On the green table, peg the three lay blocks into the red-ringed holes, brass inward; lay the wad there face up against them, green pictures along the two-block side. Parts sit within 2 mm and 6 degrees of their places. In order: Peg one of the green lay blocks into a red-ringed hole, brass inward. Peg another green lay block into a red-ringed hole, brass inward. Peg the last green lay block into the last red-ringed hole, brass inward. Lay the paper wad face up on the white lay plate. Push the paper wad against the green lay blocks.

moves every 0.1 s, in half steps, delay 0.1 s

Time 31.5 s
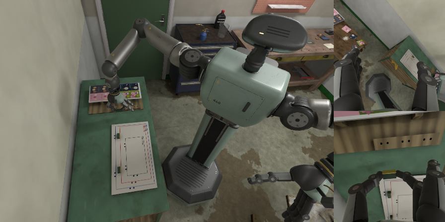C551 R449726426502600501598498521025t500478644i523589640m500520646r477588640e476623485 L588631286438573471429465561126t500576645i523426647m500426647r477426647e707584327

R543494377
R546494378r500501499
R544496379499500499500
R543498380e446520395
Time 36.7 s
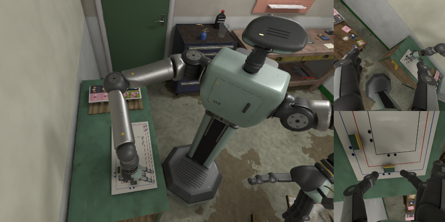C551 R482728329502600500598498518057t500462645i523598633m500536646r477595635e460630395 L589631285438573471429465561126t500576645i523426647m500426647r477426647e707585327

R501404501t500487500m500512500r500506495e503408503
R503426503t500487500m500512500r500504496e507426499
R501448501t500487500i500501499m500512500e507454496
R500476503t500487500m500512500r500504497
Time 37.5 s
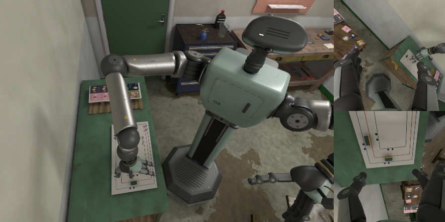C551 R482711329502600500598498518115t500433645i523601631m500565647r477602629e461614396 L589631285438573471429465561126t500576645i523426647m500426647r477426647e707585327

Rm500509500
Rt500494500
Rt500496499
hold
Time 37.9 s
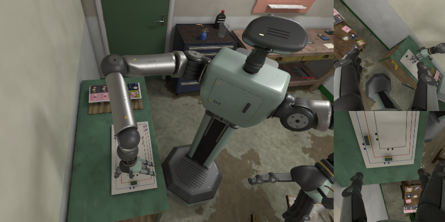C551 R482711329502600500598498518126t500426646i523601631m500574647r477603629e461613396 L589631285438573471429465561126t500576645i523426647m500426647r477426647e707585327

B497497500
B492492501
B487487501
B482482501
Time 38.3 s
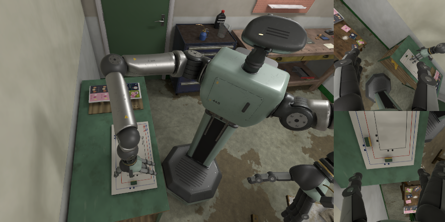C551 R481711332502600500598498518126t500425645i523601631m500574647r477603629e460613400 L588632289438573471429465561126t500576645i523426647m500426647r477426647e706585331

B478477501
B473472501
B469468502
B465464502
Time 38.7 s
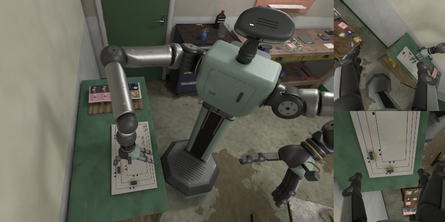C551 R478711348502600500598498519126t500425645i523601631m500574647r477603629e456613415 L585631305438573470429465561126t500576645i523426647m500426647r477426647e703585348

B461461502
B458458502
B455455502
B454453503
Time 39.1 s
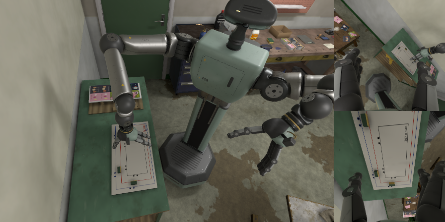C551 R472710372502600500598498519126t500425645i523601631m500574647r477603629e450613439 L580631330439573470429465561126t500576645i523426647m500426647r477426647e697585373

B452450503
B450449503
B449449502
B450449502
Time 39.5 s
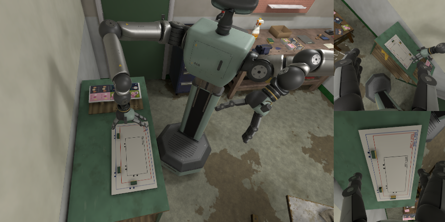C551 R466711397502600500598498520126t500425645i523601631m500574647r477603629e445613460 L574631356439573470428465560126t500576645i523426647m500426647r477426647e692585396

B451449503
B451450503
B453452502
B454453502
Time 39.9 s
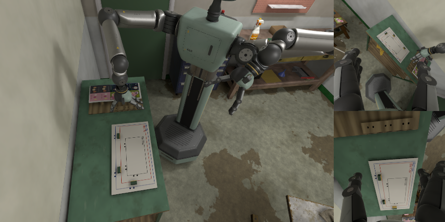C551 R458711430502600500598498521126t500425645i523601631m500574647r477603629e435614496 L566631390439573469428465559126t500576645i523426647m500426647r477426647e683585434

B456455503
B459458503
B462461502
B466466501
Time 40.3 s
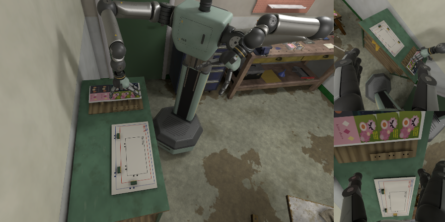C551 R452710454502600499598498522126t500425645i523601631m500574647r477603629e429614520 L560631415439573468427465559126t500576645i523426647m500426647r477426647e677585460

B470470501
B475474502
B480480502
B484484501
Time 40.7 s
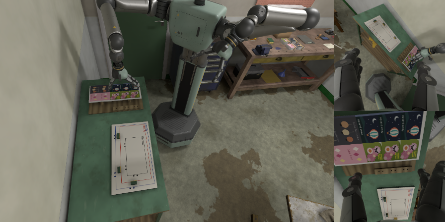C551 R448711470503600499597498522126t500425645i523601631m500574647r477603629e424614535 L556631431440573468427465558126t500576645i523426647m500426647r477426647e673584476

B489489500
B494494500
hold
hold
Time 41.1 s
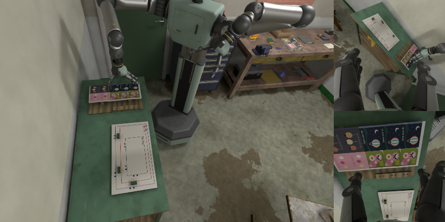C551 R447711474503600499597498522126t500425645i523601631m500574647r477603629e423614540 L555631435440573468427465558126t500576645i523426647m500426647r477426647e671584481

hold
hold
hold
hold
